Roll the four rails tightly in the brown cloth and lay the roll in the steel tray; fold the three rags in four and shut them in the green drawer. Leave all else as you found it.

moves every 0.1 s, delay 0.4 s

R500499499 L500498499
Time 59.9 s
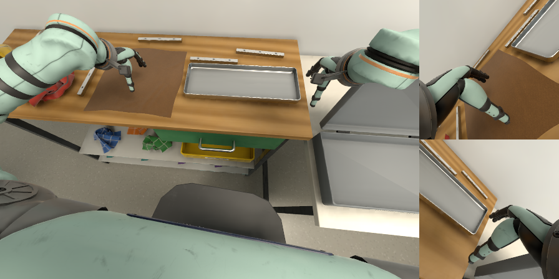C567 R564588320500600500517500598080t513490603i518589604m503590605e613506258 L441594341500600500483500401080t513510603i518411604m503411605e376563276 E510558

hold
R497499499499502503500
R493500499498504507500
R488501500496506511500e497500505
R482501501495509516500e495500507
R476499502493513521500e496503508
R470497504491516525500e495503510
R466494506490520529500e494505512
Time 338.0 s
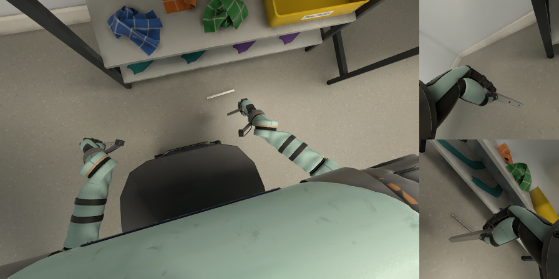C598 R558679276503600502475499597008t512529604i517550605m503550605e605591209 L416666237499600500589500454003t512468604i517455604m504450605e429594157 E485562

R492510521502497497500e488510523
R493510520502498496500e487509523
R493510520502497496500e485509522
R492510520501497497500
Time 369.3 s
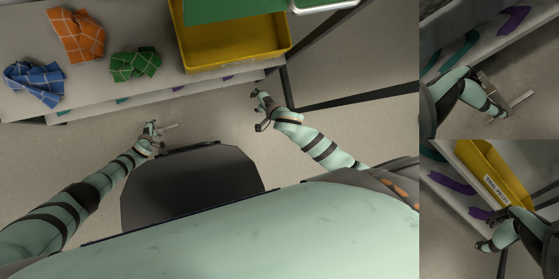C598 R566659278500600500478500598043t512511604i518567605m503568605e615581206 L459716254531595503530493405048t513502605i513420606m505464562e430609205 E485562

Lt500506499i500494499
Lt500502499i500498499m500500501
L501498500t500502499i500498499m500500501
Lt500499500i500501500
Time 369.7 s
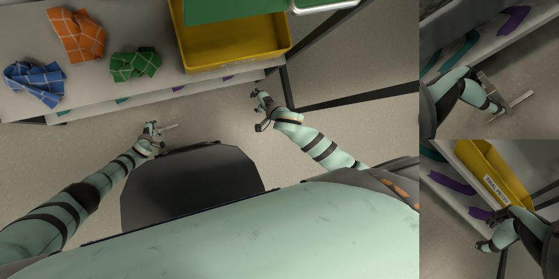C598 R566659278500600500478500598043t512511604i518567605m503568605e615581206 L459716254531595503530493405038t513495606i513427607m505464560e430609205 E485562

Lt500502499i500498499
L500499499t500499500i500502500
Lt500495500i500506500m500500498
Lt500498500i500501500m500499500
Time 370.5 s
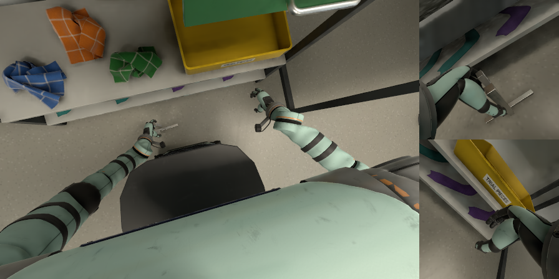C598 R566659278500600500478500598043t512511604i518567605m503568605e615581206 L459716254531595503530493405041t513498605i513425606m505464561e430609205 E485562

Lt500500499i500501500
Lt500501500
Lt500495500i500505500m500500499
Lt500499500i500500499m500500501
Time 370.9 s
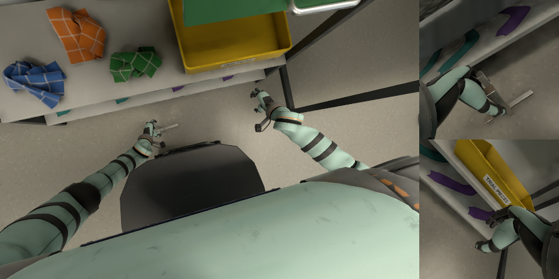C598 R566659278500600500478500598043t512511604i518567605m503568605e615581206 L459716254531595503530493405042t513498605i513424606m505463562e430609205 E485562

Lt500495500i500504500m500500499
Lt500502500i500499500m500500501
Lt500497500i500505500m500500499
Lt499500500i499500500m500500501
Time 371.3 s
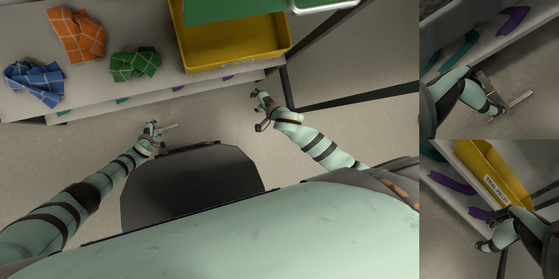C598 R566659278500600500478500598043t512511604i518567605m503568605e615581206 L459716254531595503530493405037t513495605i513428606m505463562e430609205 E485562

Li500501500
Lt500495500i500505500m500500499
Lt501491499i501510499m500500497
Lt501490499i501510499
Lt499500500i500497500m500500501
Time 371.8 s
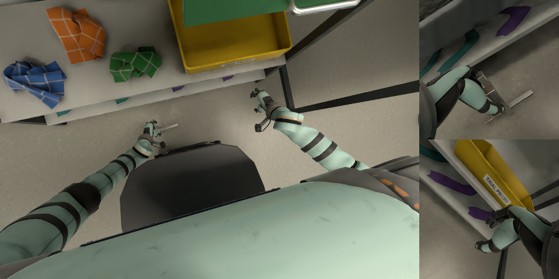C598 R566659278500600500478500598043t512511604i518567605m503568605e615581206 L459716254531595503530493405034t513494605i512429606m505463562e430609205 E485562

Lt499504500
hold
Lt500502500
Lt500499500i500501500
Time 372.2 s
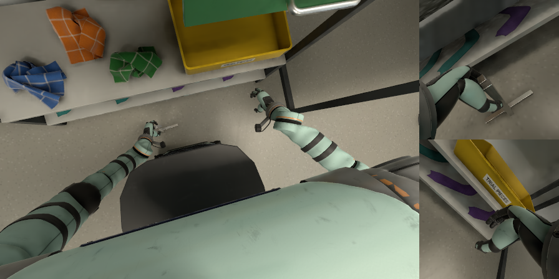C598 R566659278500600500478500598043t512511604i518567605m503568605e615581206 L459716254531595503530493405022t513486604i513439605m505463560e430609205 E485562

hold
Lt500497500
Lt500493500i500506500m500500499
Lt501489499i501510499m500500497
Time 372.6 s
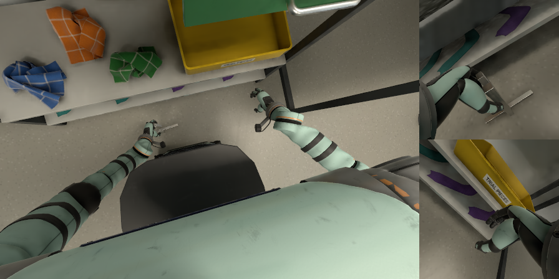C598 R566659278500600500478500598043t512511604i518567605m503568605e615581206 L459716254531595503530493405030t512490604i513432605m505463562e430609205 E485562

Lt500498500i500502500m500500501
hold
Lt500503500m500500502
Lt500501500i500501500
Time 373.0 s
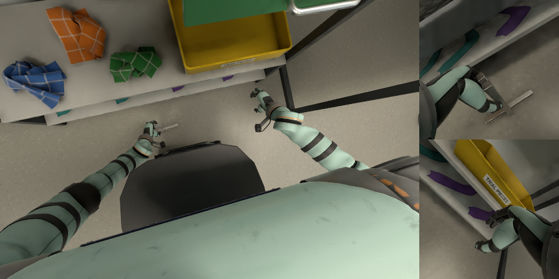C598 R566659278500600500478500598043t512511604i518567605m503568605e615581206 L459716254531595503530493405024t513486604i513435605m505463562e430609205 E485562

Lt500499500
Lt500499500i500501500
Lt500494499i500505499m500500499
Lt501490499i501509499m500500497
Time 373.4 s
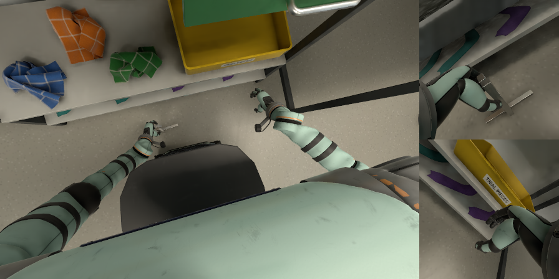C598 R566659278500600500478500598043t512511604i518567605m503568605e615581206 L459716254531595503530493405023t513485604i513436605m505463562e430609205 E485562

Lt500499500i500501500m501500500
Lt500497500i500504500m500500501
Lt499502500i499500500
Lt500497500i500503500
